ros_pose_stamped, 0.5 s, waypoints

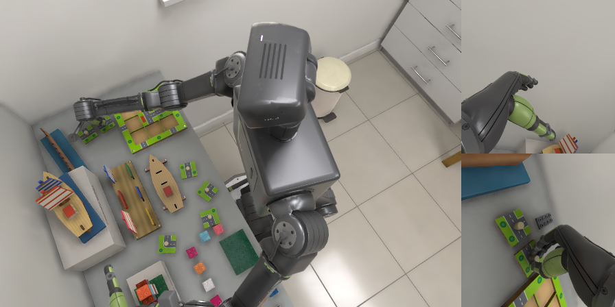R 565 -428 29, -34 -7 -94, 67 -71 -19, 9, tips 15 32 125, 24 55 126, 6 56 125, -10 40 66, -21 39 60. L 486 231 511, 59 -76 -28, -81 -53 -26, 96, tips 15 12 123, 21 -106 124, 4 -106 125, -13 -107 122, -28 -104 102. Base. Camera 217 274 1136, -10 -37 -93, -97 25 0
right_pose: {position: {x: 0.5651, y: -0.4277, z: 0.0287}, orientation: {x: -0.910, y: -0.376, z: 0.173, w: 0.035}}
right_gripper: {position: 0.0091}
right_thumb: {thumb_x: 0.0152, thumb_y: 0.0316, thumb_z: 0.1248}
right_index: {index_x: 0.0241, index_y: 0.0555, index_z: 0.1256}
right_middle: {middle_x: 0.0064, middle_y: 0.0560, middle_z: 0.1253}
right_ring: {ring_x: -0.0097, ring_y: 0.0403, ring_z: 0.0659}
right_little: {little_x: -0.0211, little_y: 0.0390, little_z: 0.0598}
left_pose: {position: {x: 0.4856, y: 0.2307, z: 0.5111}, orientation: {x: 0.664, y: -0.448, z: 0.568, w: 0.188}}
left_gripper: {position: 0.0960}
left_thumb: {thumb_x: 0.0150, thumb_y: 0.0120, thumb_z: 0.1231}
left_index: {index_x: 0.0211, index_y: -0.1056, index_z: 0.1242}
left_middle: {middle_x: 0.0040, middle_y: -0.1062, middle_z: 0.1253}
left_ring: {ring_x: -0.0126, ring_y: -0.1069, ring_z: 0.1215}
left_little: {little_x: -0.0282, little_y: -0.1044, little_z: 0.1022}
base: {forward: 0.0000, left: 0.0000, turn_left: 0.000}

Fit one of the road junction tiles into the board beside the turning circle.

right_pose: {position: {x: 0.5630, y: -0.4278, z: 0.0395}, orientation: {x: -0.904, y: -0.390, z: 0.174, w: 0.033}}
right_gripper: {position: 0.0000}
right_thumb: {thumb_x: 0.0157, thumb_y: 0.0406, thumb_z: 0.1229}
right_index: {index_x: 0.0235, index_y: 0.0547, index_z: 0.1249}
right_middle: {middle_x: 0.0060, middle_y: 0.0518, middle_z: 0.1242}
right_ring: {ring_x: -0.0097, ring_y: 0.0402, ring_z: 0.0611}
right_little: {little_x: -0.0202, little_y: 0.0395, little_z: 0.0555}
left_pose: {position: {x: 0.4857, y: 0.2306, z: 0.5111}, orientation: {x: 0.664, y: -0.448, z: 0.569, w: 0.188}}
